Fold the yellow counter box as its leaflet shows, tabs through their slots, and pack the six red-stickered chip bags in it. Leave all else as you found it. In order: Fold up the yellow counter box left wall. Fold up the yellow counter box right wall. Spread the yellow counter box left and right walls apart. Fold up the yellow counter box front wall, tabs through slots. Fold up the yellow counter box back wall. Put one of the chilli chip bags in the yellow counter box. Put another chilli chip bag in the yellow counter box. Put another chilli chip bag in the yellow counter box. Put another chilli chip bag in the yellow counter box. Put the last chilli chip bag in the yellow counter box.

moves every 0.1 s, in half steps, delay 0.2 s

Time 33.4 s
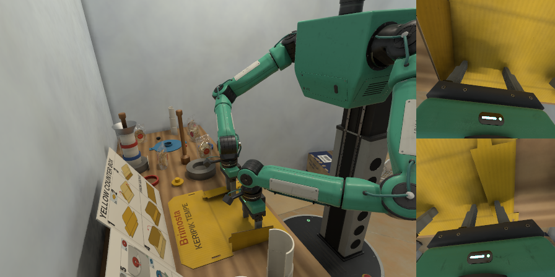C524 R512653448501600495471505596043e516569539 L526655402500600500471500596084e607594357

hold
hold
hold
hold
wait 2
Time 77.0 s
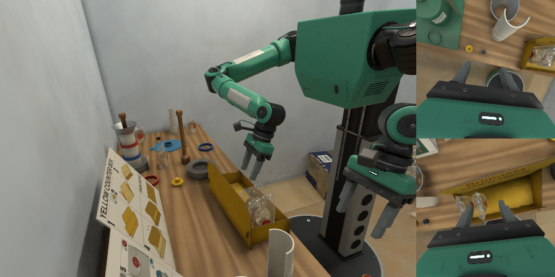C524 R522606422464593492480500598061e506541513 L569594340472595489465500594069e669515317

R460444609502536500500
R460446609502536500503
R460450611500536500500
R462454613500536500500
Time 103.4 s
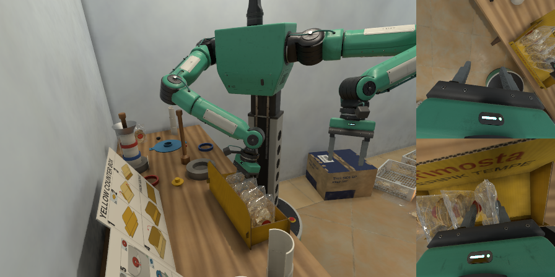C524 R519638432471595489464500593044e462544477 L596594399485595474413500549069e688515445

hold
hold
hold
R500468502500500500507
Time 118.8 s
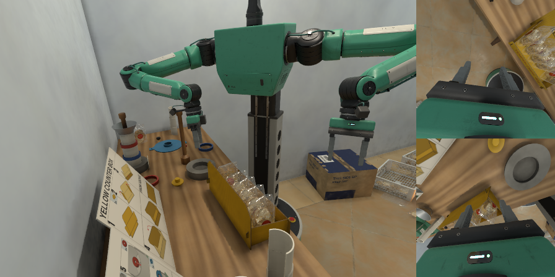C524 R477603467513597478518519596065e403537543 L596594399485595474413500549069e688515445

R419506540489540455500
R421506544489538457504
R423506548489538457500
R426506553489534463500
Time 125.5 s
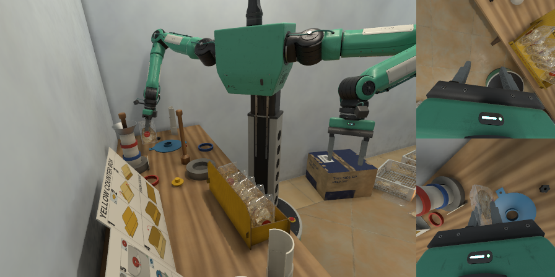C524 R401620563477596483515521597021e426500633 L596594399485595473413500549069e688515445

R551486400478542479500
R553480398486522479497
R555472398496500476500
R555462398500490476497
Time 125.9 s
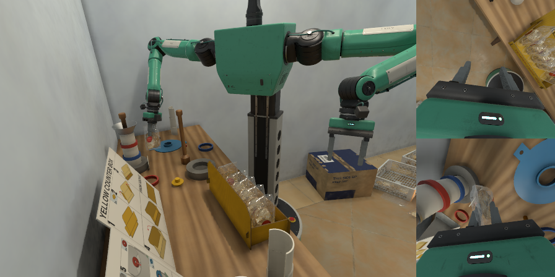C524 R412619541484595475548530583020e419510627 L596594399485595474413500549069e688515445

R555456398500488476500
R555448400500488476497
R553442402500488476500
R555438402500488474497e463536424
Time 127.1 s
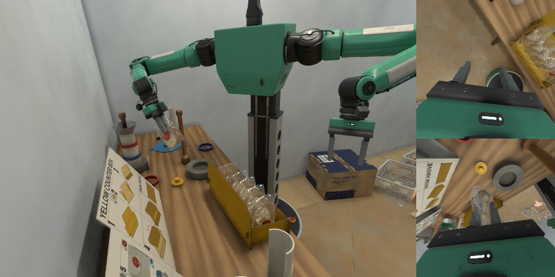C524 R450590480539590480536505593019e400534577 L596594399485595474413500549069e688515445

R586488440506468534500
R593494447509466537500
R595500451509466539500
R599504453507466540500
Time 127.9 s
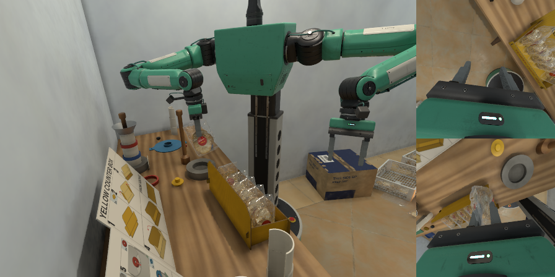C524 R489588456497600501488499599019e419532507 L596594399485595474413500549069e688515445

R590522464509468535500e632458380
R568546473504476526500e608474416
R545570481501486514500
R522598492
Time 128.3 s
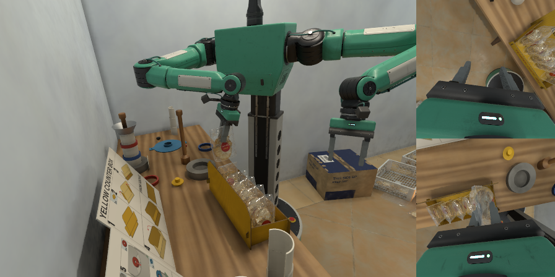C524 R510593447470595503467486594019e445525482 L596594399485595474413500549069e688515445

R504608502
R498572504498500500500
R500524504
hold
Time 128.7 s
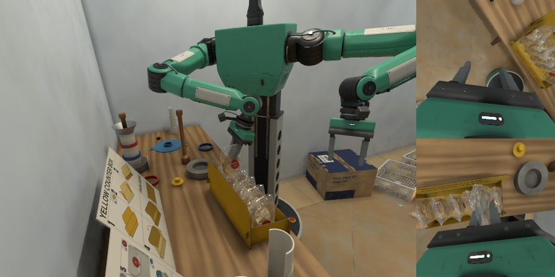C524 R514613445466594503464484592019e451535480 L596594399485595474413500549069e688515445

hold
hold
hold
R496498504
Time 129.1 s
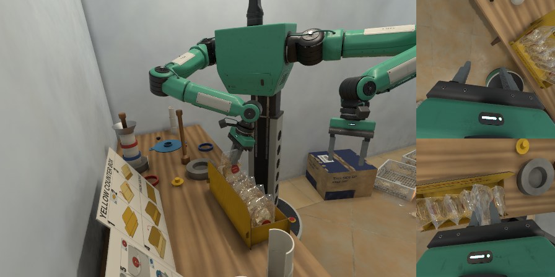C524 R514614445465594502464485592019e452535480 L596594399485595474413500549069e688515445

R496498504
hold
hold
hold
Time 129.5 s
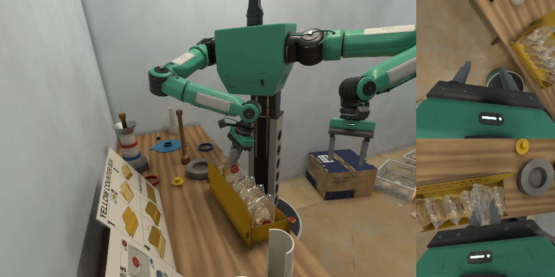C524 R514614445466594502464485592019e451535480 L596594399485595474413500549069e688515445

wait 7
R498542506
R499584508
R498596506
R500580502500500500500
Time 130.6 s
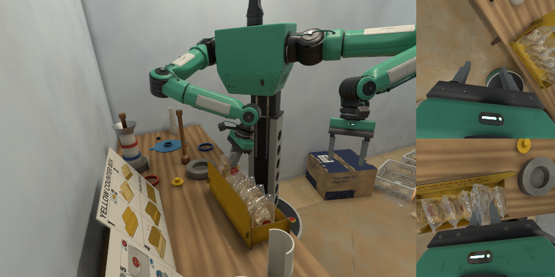C524 R514623446465594502465484592019e452540481 L596594399485595474413500549069e688515445

R500562504
R500542504
R498522504
R500508502500500498526
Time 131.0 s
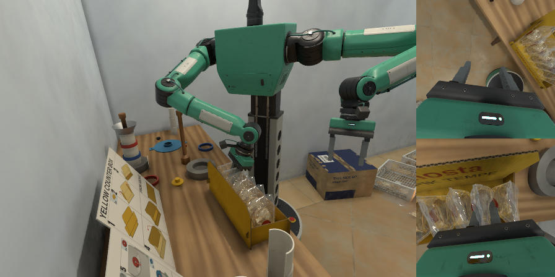C524 R514637446465594503465484592019e456548481 L596594399485595474413500549069e688515445

hold
R498500502
hold
hold
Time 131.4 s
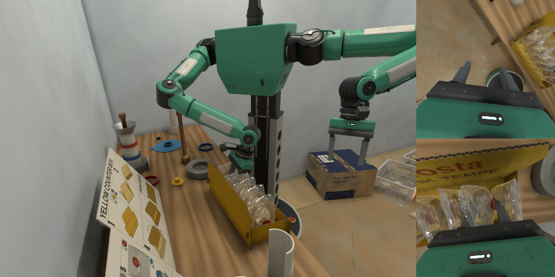C524 R514638446466594503465484592045e456549482 L596594399485595474413500549069e688515445

hold
hold
hold
R500500504
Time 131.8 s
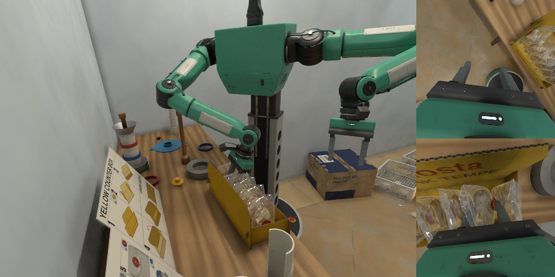C524 R513638446466594503465484592045e456549482 L596594399485595474413500549069e688515445

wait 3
R502468498500500500507
R504436496500500500516
R502408496
R502396502498500500514
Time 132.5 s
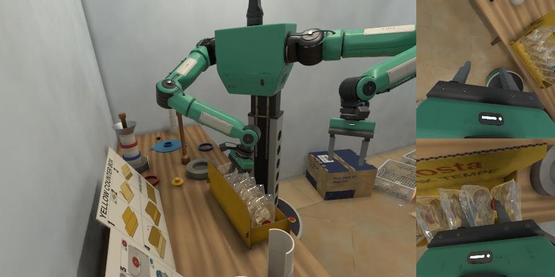C524 R514634445466594503465484592060e455545481 L596594399485595474413500549069e688515445

R515390507492500499500
R531394514486500499510e495454492
R546398521480500497500
R550406523478500498500
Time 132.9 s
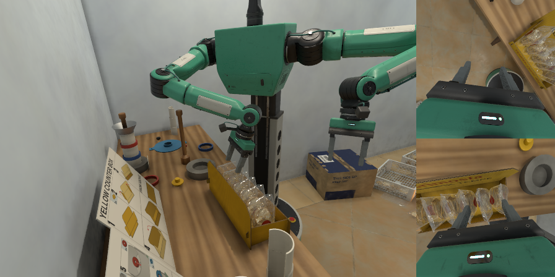C524 R516612446467594499464488593083e452534479 L596594399485595474413500549069e688515445

R533440516486500499500
R513478507
hold
hold
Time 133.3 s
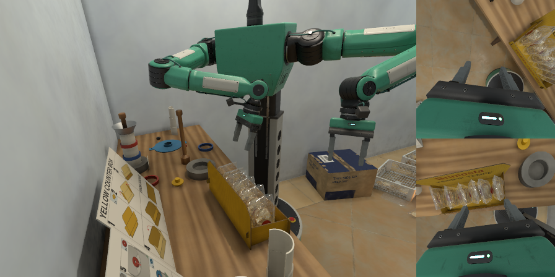C524 R524597449468594487464500593085e453528478 L596594399485595474413500549069e688515445

hold
hold
hold
hold
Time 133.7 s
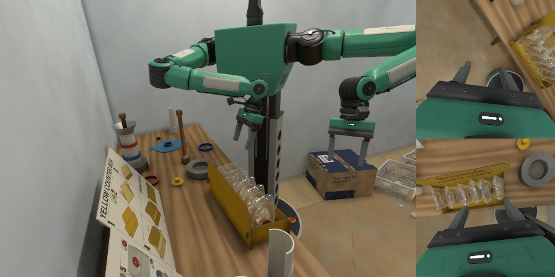C524 R524597449468594488464500593085e453528478 L596594399485595474413500549069e688515445

hold
hold
hold
hold
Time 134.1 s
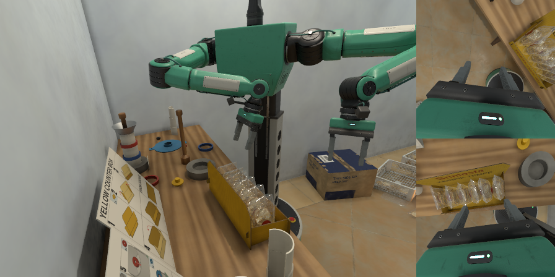C524 R524597449468594488464500593085e453528478 L596594399485595474413500549069e688515445

hold
hold
hold
hold
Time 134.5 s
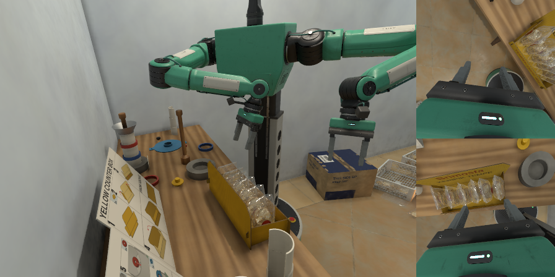C524 R524597449468594488464500593085e453528478 L596594399485595474413500549069e688515445

hold
hold
hold
hold
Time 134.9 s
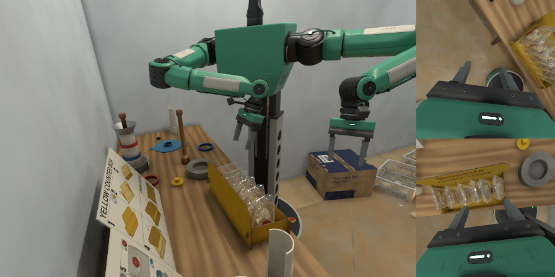C524 R524597449468594488464500593085e453528478 L596594399485595474413500549069e688515445

hold
hold
hold
hold
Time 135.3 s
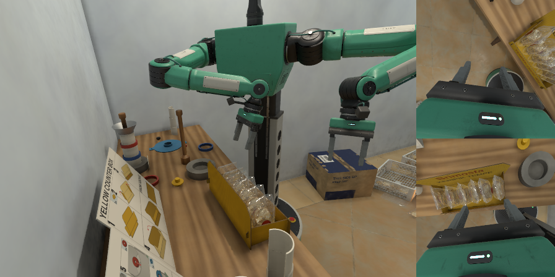C524 R524597449468594488464500593085e453528478 L596594399485595474413500549069e688515445

done
